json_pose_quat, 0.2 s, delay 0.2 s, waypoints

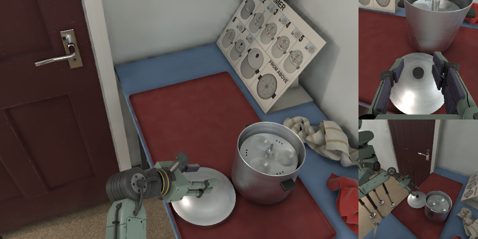R 726 -143 119, 80 -10 -59, -13 -99 0, 54. Camera 351 -474 914, 44 49 -75, 74 -67 0
{"arm": {"position": [0.726, -0.143, 0.119], "rotation": [0.028, 0.890, -0.056, 0.451], "gripper": 0.054}}

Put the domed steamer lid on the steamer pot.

{"arm": {"position": [0.724, -0.143, 0.074], "rotation": [0.030, 0.890, -0.058, 0.450], "gripper": 0.014}}
